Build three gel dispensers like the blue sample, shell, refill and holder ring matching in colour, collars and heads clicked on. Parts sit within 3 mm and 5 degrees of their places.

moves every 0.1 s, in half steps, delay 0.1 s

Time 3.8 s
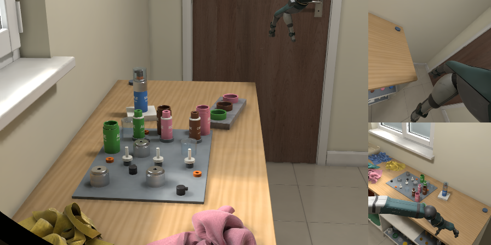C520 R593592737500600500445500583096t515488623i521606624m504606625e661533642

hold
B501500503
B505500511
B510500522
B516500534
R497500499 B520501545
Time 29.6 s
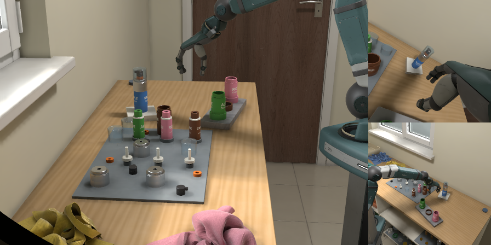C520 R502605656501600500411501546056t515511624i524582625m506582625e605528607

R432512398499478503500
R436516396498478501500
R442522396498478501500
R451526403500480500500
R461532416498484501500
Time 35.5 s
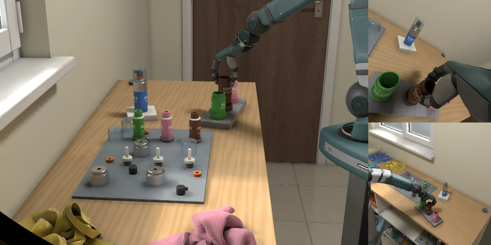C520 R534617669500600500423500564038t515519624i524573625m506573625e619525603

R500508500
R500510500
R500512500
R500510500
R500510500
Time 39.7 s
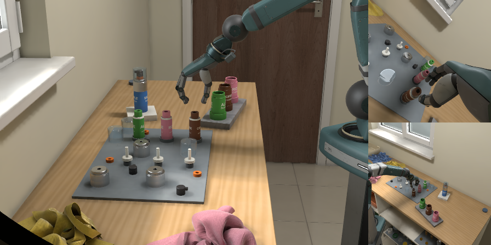C520 R507614608500600500401500514036t515521624i524573625m506573625e616525596

hold
hold
R501500497500500500500
hold
hold
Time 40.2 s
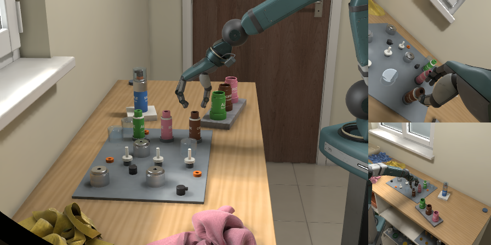C520 R507615607500600500401500513036t515521624i524573625m506573625e615525596

R500516500
R500530500
R500534500
R500526500
R500516500
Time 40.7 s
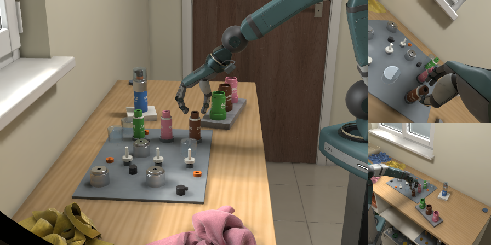C520 R507621607500600500401500514036t515521624i524573625m506573625e612525597

hold
hold
Rt500506500i500495500m500495500
hold
Ri500495500m500495500
Rt500505500i500495500m500495500
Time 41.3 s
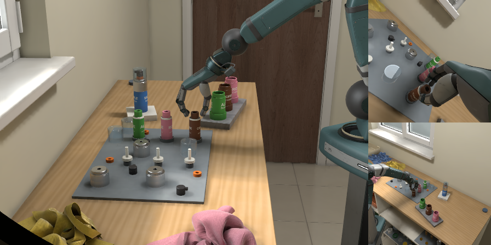C520 R507622607500600500401500514027t515526624i524568625m506568625e612525597

Rt500504500i500495500m500495500
Rt500504500i500495500m500495500
Rt500504500i500495500m500495500
Rt500499500i500495500m500499500
Rt500501500i500499500m500499500
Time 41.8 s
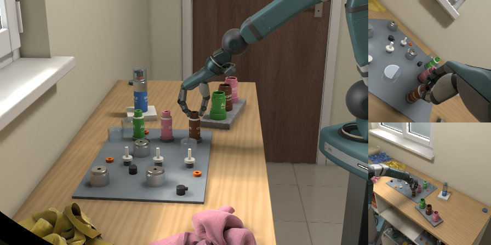C520 R507622607500600500401500514018t516529625i524562626m506563626e612525597

Rt500509497i499497499m500496498
Rt501517495i499495498m500493497
hold
R500496500i499494498m499493497
R501478502
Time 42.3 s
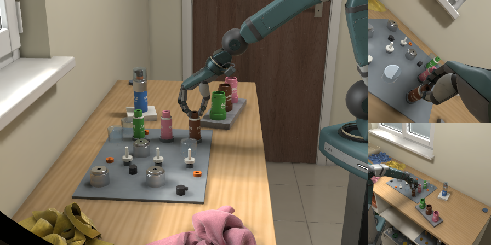C520 R507622607500600500401500514015t515531624i524561625m507562625e612525597

R500452504m499492497
R503428518500504500500i499494498
R506414538500510500500
R512414564500516500500t501517495i499493498m500492497
R518422583500520500500t502519494i499492497m500491496
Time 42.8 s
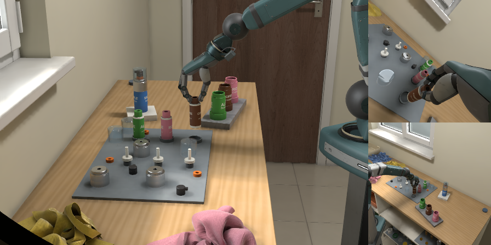C520 R508607613500600500402500518015t515531624i523561625m506562625e620524596

R525436596500522500500m500490496
R530446604500524500500i499491497
R536456608500526500500
R541464611499526498500
R547472610501526497500
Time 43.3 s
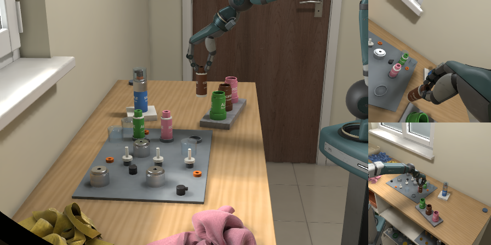C520 R515592636499600500408500538014t516531624i524560625m507562625e624524597

R554478610502528499500
R561488607502528499500
R563496602502526499500
R558510589502522499500
R548520569502518499500
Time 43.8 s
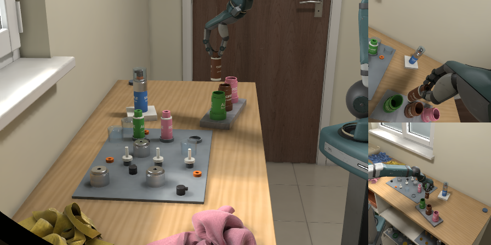C520 R528588661500600500419500559014t515531624i524560625m507562625e625524597

R532530543502512499500
R518532523
R508522510
hold
hold
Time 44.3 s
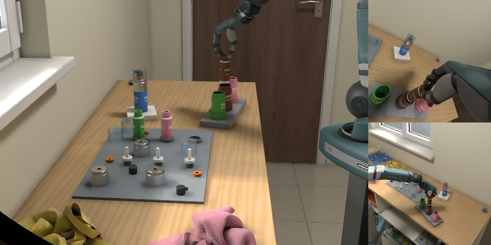C520 R534594669500600500423500564014t515531624i524560625m507562625e625524598

hold
R501500502
R501504502
R501508502
R500512500
R500510500
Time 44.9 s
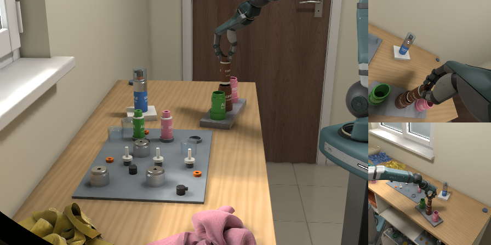C520 R534595669500600500423500564014t515531624i524560625m507562625e624524598

R500510500
R500510500
R500510500
R500508500
hold
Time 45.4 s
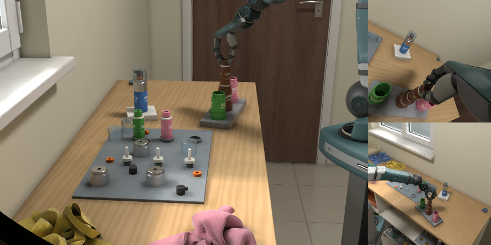C520 R534598669500600500423500564014t515531624i524560625m507562625e624524598

hold
hold
R499516498t503519493i498492497
R501534497
R501550497
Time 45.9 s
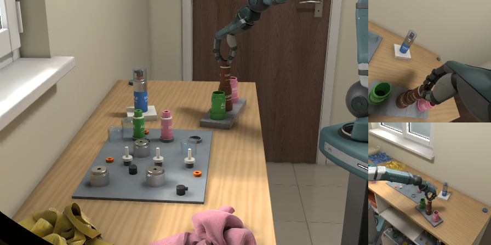C520 R534601669500600500423500564014t516532624i524560625m507562625e623524599

R501554497
R499556498
R499552498
R499540498
R501530497
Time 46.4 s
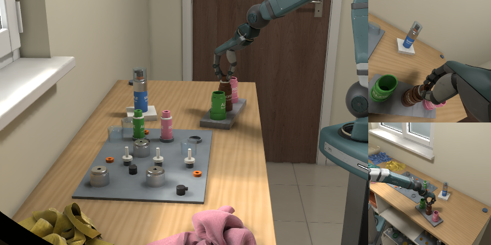C520 R534614669500600500423500564014t517532624i524561625m507562625e620524602

hold
R500504500
hold
R500502500
Rt501514496i499493498m499492497
Rt500505499i500498499m500497499
Rt500499500i500501500m500501500
Rt500497500i500503500m500503500
Rt500496500i500505500m500505500
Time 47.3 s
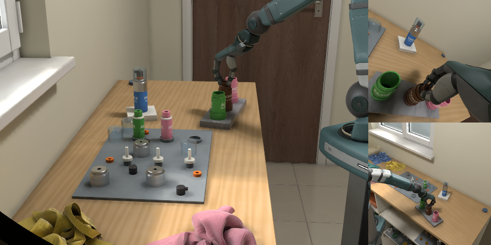C520 R534616669500600500423500564017t516530624i524562625m507563626e619525602

Ri500504500m500504500
hold
Ri500503500m500502500
R500498500t500495500i500508500m500507500
R500482500i499509501m500508500
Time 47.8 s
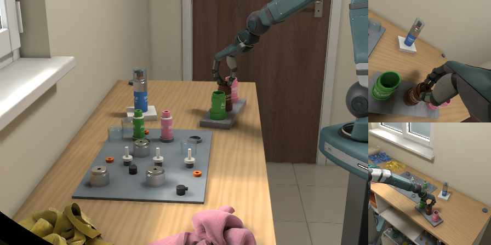C520 R534616669500600500423500564024t516527624i524566625m507567625e619525602

R495462498500500500500t499495500i499508501m500508500
R482452488500496500500i500502500m500502500
R465452475500490500500i500499500m500499500
R443462458500484500500m500497500
R426470443500480500500
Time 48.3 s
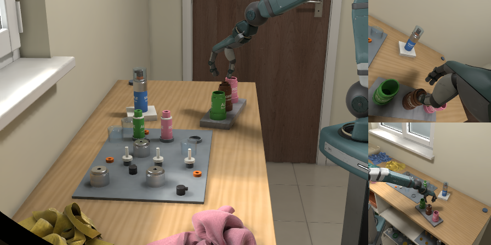C520 R529607665500600500420500560037t515522624i524573625m507574625e620524601

R418480429500476500500
R418488422500476500500
R420494417498476501500
R423500414498478501500
R428504410498478501500
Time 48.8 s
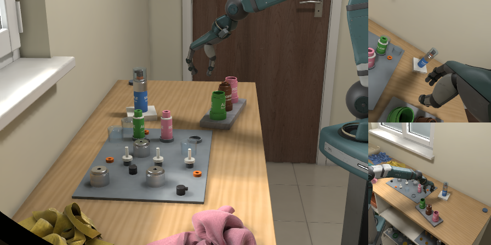C520 R510603648500600500410500543036t515521624i524573625m507572625e612525602

R431506407501478502500
R434512403501476502500
R440516401500478500500
R446522401498480501500
R452526405498482501500
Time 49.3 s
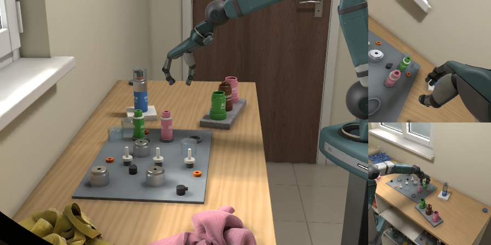C520 R494606625501600500403501524036t515521624i524573625m507572625e603528601

R462532418499484503500
R471536436501486502500
R485536461500492500500
R494530479
R499520492
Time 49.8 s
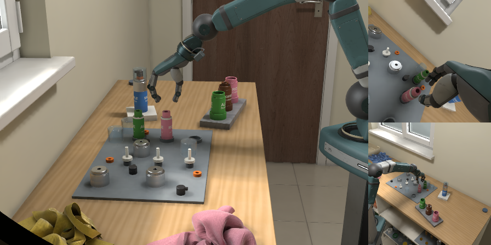C520 R486614610500600500401500513036t515521624i524573625m507572625e597530599

hold
hold
hold
R500514500
R500530500
R500534500
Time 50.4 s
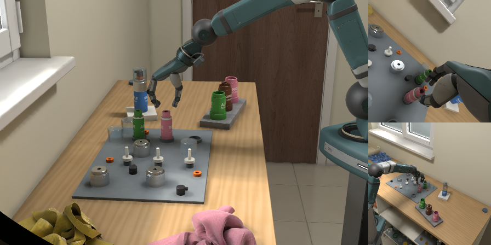C520 R486617610500600500401500513036t515521624i524573625m507572625e595530599

R500528500
R500516500
hold
hold
Rt500504500i500495500m500495500
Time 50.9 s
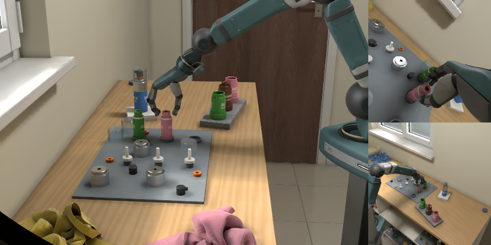C520 R486622610500600500401500513036t515521624i524573625m507572625e594531599

hold
Rt500504500i500495500m500495500
Rt500503500i500495500m500495500
Rt500503500i500495500m500495500
Rt500503500i500494500m500495500
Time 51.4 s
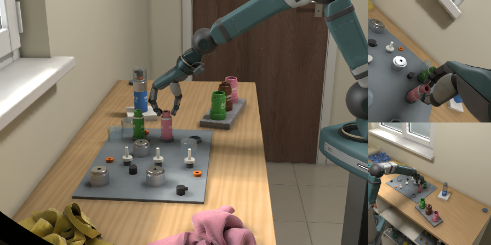C520 R486622610500600500401500513023t516526624i524565626m507564625e594531599

Rt500504500i500494500m500495500
Rt500504500i500494500m500495500
Rt499500500i500498500m500499500
Rt500507498i499497498m499497498
Rt501515496i499494497m499495497
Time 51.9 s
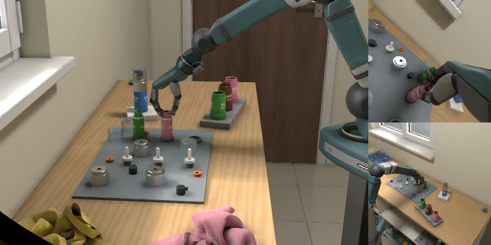C520 R486622610500600500401500513018t515527624i524560626m507561625e594531599

Rt502521494i499491497m499492496
R500496500t502519494
R500478500t502519494i498490497m500490496
R501460504
R506446521500504500500t501512497i498493498m500493498
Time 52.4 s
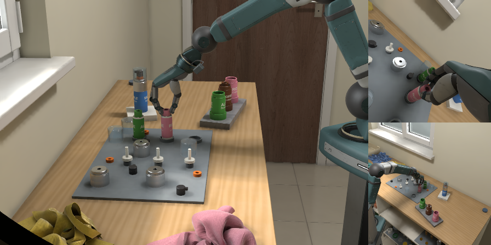C520 R486618610500600500401500513015t516530624i524559625m506561625e596530599

R512444542500508500500
R518444568500514500500t501515496m499492497
R526448584500518500500t501517495i499491497m499491496
R533454596500520500500t502519494m499490496
R539458601500522500500
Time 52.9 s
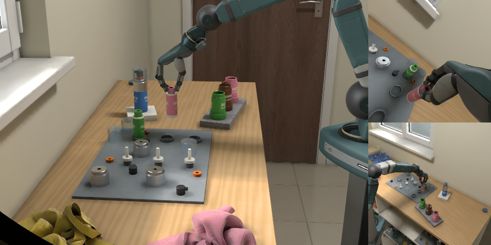C520 R491605626500600500403500526015t515530624i524559626m506560625e603528601

R544462601500522500500
R546466602500522500500
R552468600502522499500
R556470600502522499500
R562472598502522499500
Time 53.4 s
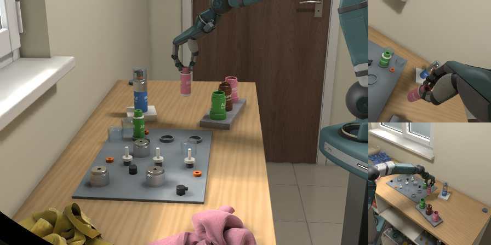C520 R503596651500600500410500544015t516530624i524559626m506560626e609526604

R565474595500522500500
R571478593499524498500
R574480591500524500500
R577482588502524499500
R582486584502522499500
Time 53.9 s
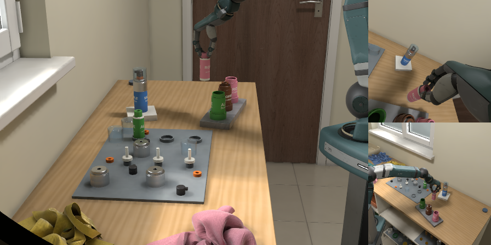C520 R520591673499600500421500562015t516530624i524559626m506560626e615525605

R584490579501522497500
R582496573499522498500
R571506560500520500500
R559516548502516499500t501519494i498490497
R540524530
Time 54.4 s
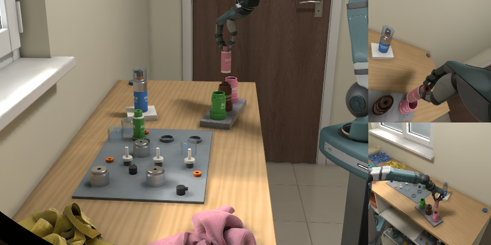C520 R538591688499600500433500575014t515530624i524559626m506560626e619525605

R521526515
R508518505500502500500
R503506503500502500500
hold
hold
hold
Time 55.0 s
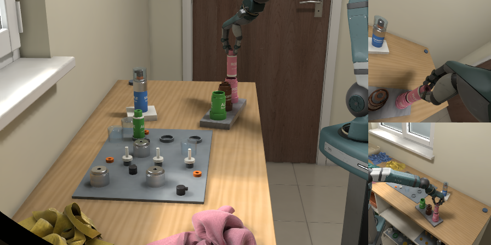C520 R541594691500600500435500576014t515530624i524559626m506560626e619525605

R500502500
R498504501
R498506501
R498506501
R498508501
R498508501
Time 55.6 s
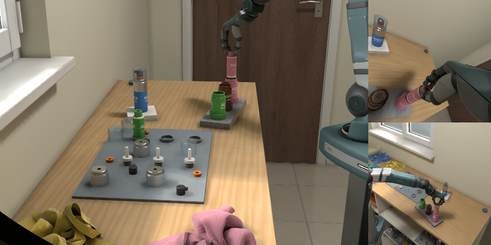C520 R540596691500600500435500576014t515530624i524559626m506560626e619525606

R500508500
R499508498
R499510498
R500510500
hold
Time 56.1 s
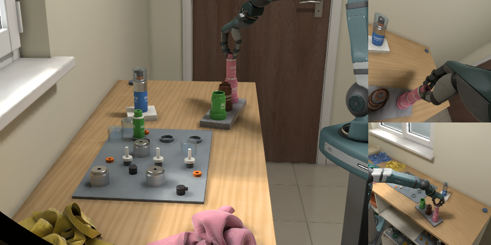C520 R540598691500600500435500576014t515530624i524559626m506560626e618525606

hold
hold
R500516500
R501534497
R501550497
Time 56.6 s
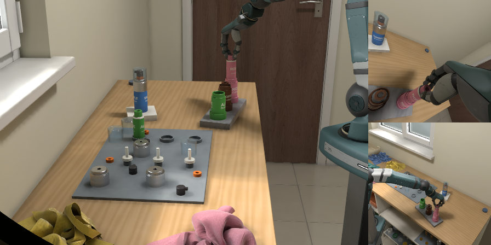C520 R540601691500600500435500576014t515530624i524559626m506560626e618525607

R501554497
R501556497
R499552498
R500542500
R500528500t502516495i498491496m501492496
